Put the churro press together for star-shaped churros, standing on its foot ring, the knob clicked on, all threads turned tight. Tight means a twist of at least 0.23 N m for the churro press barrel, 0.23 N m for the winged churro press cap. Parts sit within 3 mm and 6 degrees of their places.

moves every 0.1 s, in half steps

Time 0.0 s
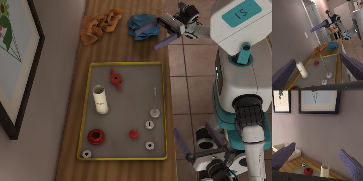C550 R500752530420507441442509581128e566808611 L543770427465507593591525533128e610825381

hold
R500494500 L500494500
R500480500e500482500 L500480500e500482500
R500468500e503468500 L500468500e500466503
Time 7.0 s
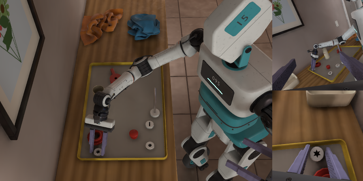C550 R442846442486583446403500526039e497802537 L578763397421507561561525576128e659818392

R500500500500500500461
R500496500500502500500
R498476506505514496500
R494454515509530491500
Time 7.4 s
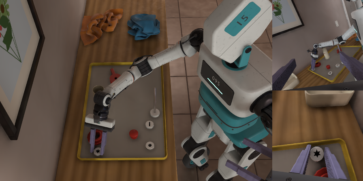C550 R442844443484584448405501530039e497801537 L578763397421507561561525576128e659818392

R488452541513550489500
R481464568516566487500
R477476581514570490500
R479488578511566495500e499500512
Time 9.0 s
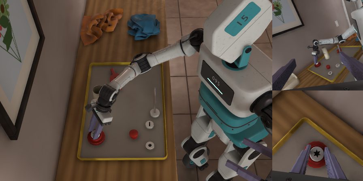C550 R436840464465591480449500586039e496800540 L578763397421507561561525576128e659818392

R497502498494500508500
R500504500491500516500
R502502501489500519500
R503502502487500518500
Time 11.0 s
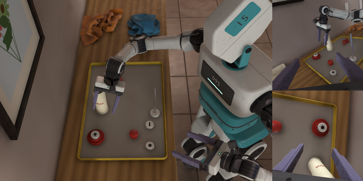C550 R451817486475596485403475501082e493785560 L531787420419524553557514581106e651811380

R498452572533414489500e488420524 L412546541500492490500
R482450573529414486500e493414524 L413546539500492490500
R473450572525416486500e493416510 L412544541500492490500
R471458565520422485500e494428501 L412544541500492490500
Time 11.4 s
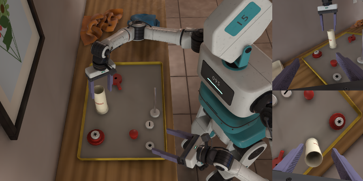C550 R446806502492600495422490438082e491767564 L511797430418529549554510584106e632814376

R472468554515432486500 L411546542500492490500
R482490536510452490500e500468493 L413548544500492490500
R493512517506470495500e500486497 L413548544500492490500
R497512508503486500500e498496499 L412546541500490490500
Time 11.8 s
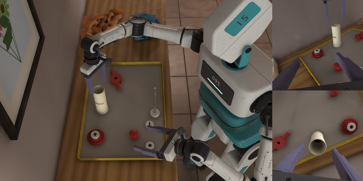C550 R443805509500600500445500416082e491760563 L492808439418535545549506587106e610822385

L412544541500490490500
R500500500500500500500 L412546541500492490500
L412548541499492492500
L412546541499490492500
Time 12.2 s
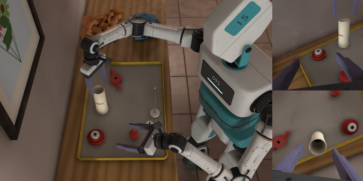C550 R443805509500600500446500416082e491759563 L473818449418541539544503590106e593825398

L414546542499490492500
L413546544499490492500
L412546541500490490500
L413546539500490493500
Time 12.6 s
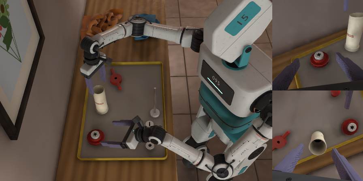C550 R443805509500600500446500416082e491759563 L454827458418547534538501592106e578822411

L419546538500490493500
L436542531499492494500
L455534522498494496500e465476529
L476522510e480486511
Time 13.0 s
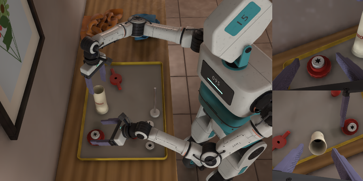C550 R443805509500600500446500416082e491760563 L441836465418550529534501594106e567816421

hold
hold
hold
hold
hold
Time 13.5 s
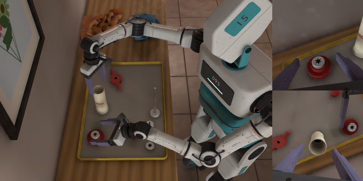C550 R443805509500600500446500416082e491760563 L441836465418550529534500594106e566815422

R500530500 L490524503e493490495
R500558500 L482546504e487484498
R497564500 L478548504
R498550499 L483538507
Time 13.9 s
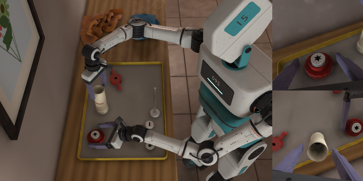C550 R443816509500600500446500416082e491764565 L437845465418550529534500594106e564813422

R500528500 L492520504
L497506500
hold
R500500500500500500460 L500500500500500500460
R500500500500500500460 L502500501500500500460
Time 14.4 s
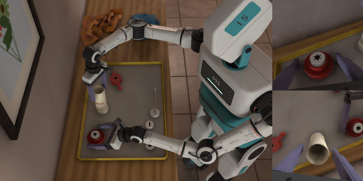C550 R443819509500600500446500416082e491765565 L436846466418550529534500594106e563812424

R500500500500500500460 L502500501501500498460
hold
R500500500500500500460
R500500500500500500490 L500500500500500500460
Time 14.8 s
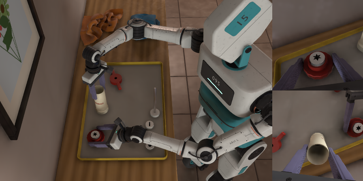C550 R443819509500600500446500416057e491765565 L436846466419550529534500594085e563812424

R500500500500500500490 L498500499500500500490
R500500500500500500490 L500500500500500500490
L500500500500500500490
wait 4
R502482497500494500500 L509492501
R505466486500484500500 L522486503500504500500
R513460460500464500500 L543488506500508500500
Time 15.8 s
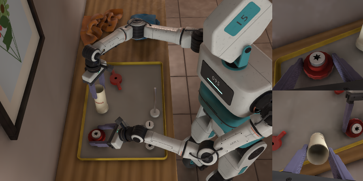C550 R443815508500600500451500413057e491764564 L439845466419551530535500594085e565813422

R524464436500442500500 L560494508500510500500
R531468419500426500500 L567500509502512501500
R535468409500418500500 L563502508502512501500
R537470403500416500500e491468433 L544510507500508500500
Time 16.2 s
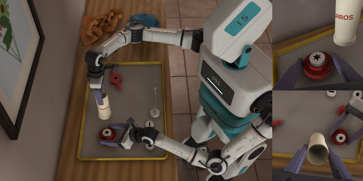C550 R450808491500600500502500400057e488760552 L452845468422550536542500591085e574821414

R534474404499414502500e494464429 L524514505500506500500
R532484410499414502500e499478433 L509510501
R530494420500418500500 L503504500
R518510447500436500500
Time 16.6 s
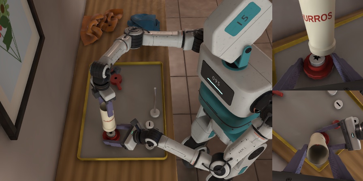C550 R457804471500600500563500422057e487755537 L455846468422550539544500590085e576822413

R509524474499456502500
R504520491498478499500
R501506498498494499500
hold
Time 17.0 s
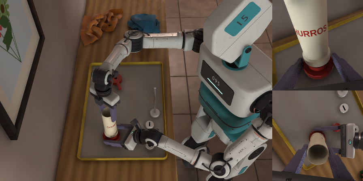C550 R458808467500600500577500437057e487757535 L455846468422550539544500590085e576822413

hold
hold
R498504499500496500500
R497510500500490500500
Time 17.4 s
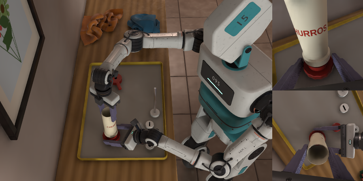C550 R458808467500600499578500438057e487757535 L455846468422550539544500590085e576822413

R497514500502488501500
R500516500500490500500
R501516498500494500500
R500512500500502500500
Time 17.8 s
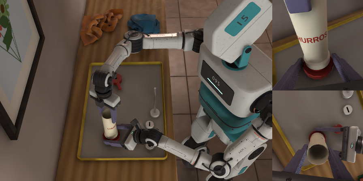C550 R458811467500600500582500443057e487758535 L455846468422550539544500590085e576822413

R500508500500524500500
R500506500500550500500
R500504500500580500500
R500502500500604500500
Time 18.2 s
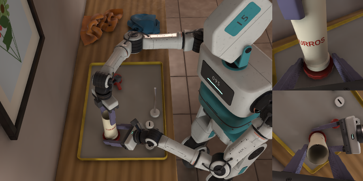C550 R458813467500600500556500417057e487759535 L455846468422550539545500590085e576822413

R500502500500614500500
R502502501500614500500
R502502501500614500500
R502502501501616498500
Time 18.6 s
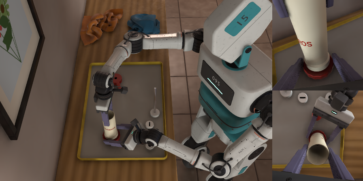C550 R458813467499600500472499404057e487759535 L455846468422550539545500590085e576822413

R502502501500616497500
R502502501500614497500
R502502501501614498500
R503502500501616498500
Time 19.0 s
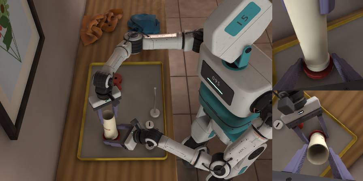C550 R458813467499600500408499460057e487760535 L455846468423550539545500590085e576822413

R503502500500616497500
R503502500500616497500
R503502500500616497500
R503502500500614497500
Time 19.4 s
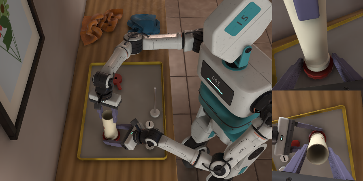C550 R458813467499600500412499547057e487760535 L455846468422550539544500590085e576822413

R501502498498614499500
R501502498498616499500
R501502498498616499500
R501502498498614499500
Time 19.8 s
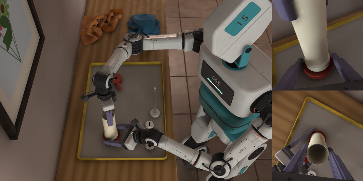C550 R458813467499600500480500598057e487761535 L455846468422550538544500590085e576822413

R501500498498614499500
R500500497498616499500
R500500497498616499500
R501500498498614499500
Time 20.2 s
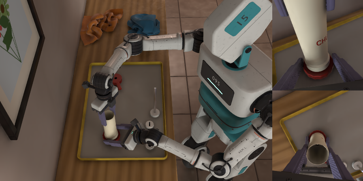C550 R458813467500600501563500578057e487761534 L455846468422550539544500590085e576822413

R500500500497614500500
R500500500497612500500e500496507
R498500499500596500500
R498500499500574500500
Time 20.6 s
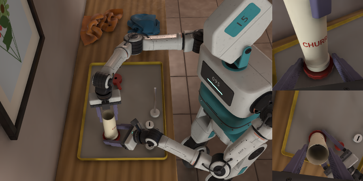C550 R458813467500600500600500507057e487761534 L455846468422550539544500590085e576823413

R500500500500542500500
hold
hold
R500500500500500500513
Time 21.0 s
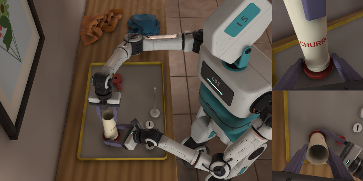C550 R458813467500600500599500489057e487761534 L455846468422550539544500590085e576823413

hold
hold
hold
R498500499500494500500
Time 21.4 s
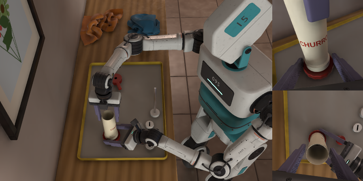C550 R458813467500600500599500489070e487761534 L455846468422550539544500590085e576823413

R500500500500464500500
R500500500500430500500
R500500500500406500500
R500500500500392500500
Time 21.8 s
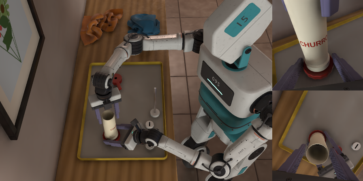C550 R458813467500600500589500545070e487761534 L455846468422550539544500590085e576823413

R500500500500386500500
R500500500499386502500
R500500500499388502500
R500500500500388500500
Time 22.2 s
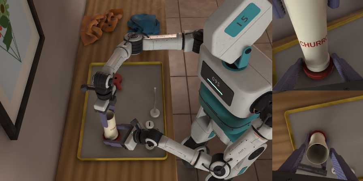C550 R458813467500600500523500597070e487761535 L455846468422550539544500590085e576823413

R498500499500386500500
R498500499500386500500
R500500500500388500500
R500500500500388500500
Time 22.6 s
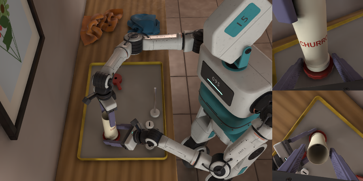C550 R458813467500600500440500580070e487761535 L455846468422550539544500590085e576823413

R500500500500386500500
R500500500500386500500
R500500500500388500500
R500500500500388500500
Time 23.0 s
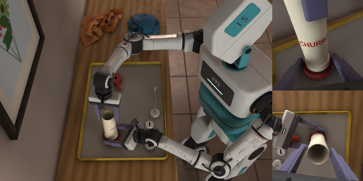C550 R458813467500600500400500506070e487760535 L455846468422550539544500590085e576823413

R500502500500386500500
R500502500500386500500
R500500500500388500500
R500500500500388500500
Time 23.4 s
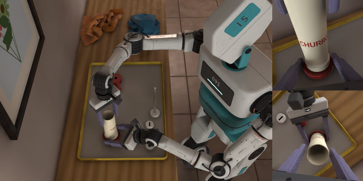C550 R458813467500600500431500428070e487760535 L455846468422550539544500590085e576823413

R500500500500386500500
R500500500500386500500
R498500499500388500500
R498500499500388500500
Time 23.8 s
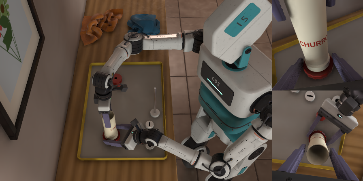C550 R458813467500600500511500401070e487760535 L455846468422550539544500590085e576823413

R500500500500386500500
R500500500500390500500
R500500500500406500500
R500500500500428500460
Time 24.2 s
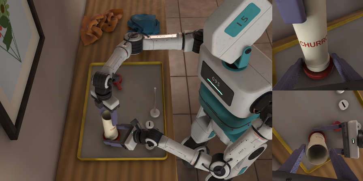C550 R458813467500600500577499436070e487760535 L455846468422550539544500590085e576823413

R500500500500460500460
R500500500500488500460
hold
R500500500499500502460
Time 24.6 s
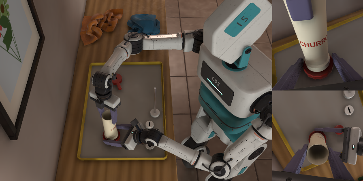C550 R458813467500600500583500445057e487760535 L456846468422550539544500590085e576823413

R500500500500500500490
R498500499500506500490
R500500500500536500490
R500500500500570500500
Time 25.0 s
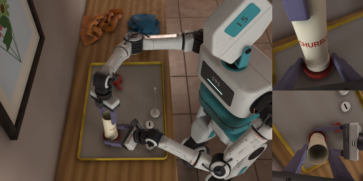C550 R458813467500600500571500430057e487760535 L456846468422550539545500590085e576823413

R500500500500594500500
R500502500500608500500
R500502500500614500500
R500502500500614500500
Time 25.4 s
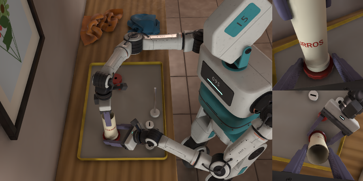C550 R458813467500600499497499400057e487760535 L456846468423550539545500590085e576823413

R500502500500612500500
R500502500501612498500
R500502500501614498500
R500502500501614498500
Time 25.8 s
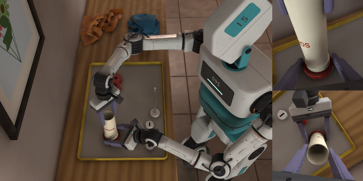C550 R458813467499600500422499438057e487761535 L456846468423550539545500590085e576823413

R500502500501614498500
R500502500501614498500
R502502501498614499500e499494502
R503502500498614499500
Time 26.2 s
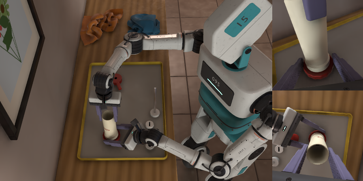C550 R458813467499600500402499520057e487760535 L456846468422550539545500590085e576823413

R501502498500612497500
R501502498500612497500
R501502498498614499500
R501502498498614499500
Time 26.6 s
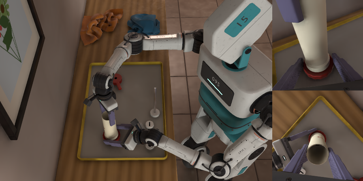C550 R458814467499600501452499588057e487760535 L456846468422550539544500590085e576823413

R501502498498614499500
R501502498498612499500
R501502498497612500500
R501502498497614500500
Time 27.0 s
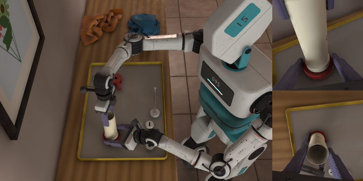C550 R458814467500600501536500593057e487761534 L456846468422550539544500590085e576823413

R500502500497614500500
R498504499498614499500
R500504497498614499500
R501504498499610502500
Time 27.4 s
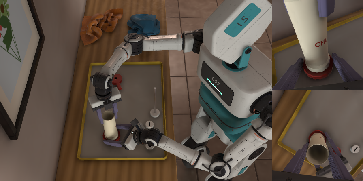C550 R458814467500600500595500532057e487761534 L456846468422550539544500590085e576823413

R501504498499594502500
R498504499500572500500
R498504499500540500500
hold
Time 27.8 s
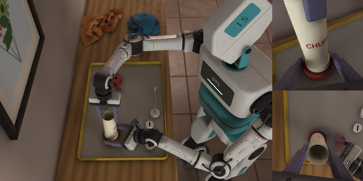C550 R458814467500600500599500488057e487762534 L456846468422550539544500590085e576823413

hold
R498504499499500502513
hold
hold
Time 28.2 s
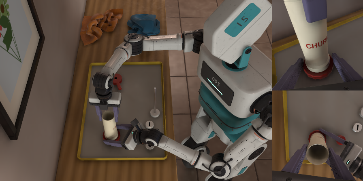C550 R458814467500600500599500488069e487762534 L456846468422550539544500590085e576823413

hold
R499498502500494500500
R499498502500466500500
R498498499500434500500
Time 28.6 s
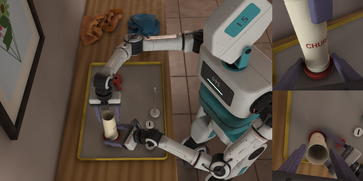C550 R458814467500600500600500507070e487762535 L456846468422550539544500590085e576823413

R498498499500412500500
R500498500500400500500
R499500502500394500500
R499502502500394500500
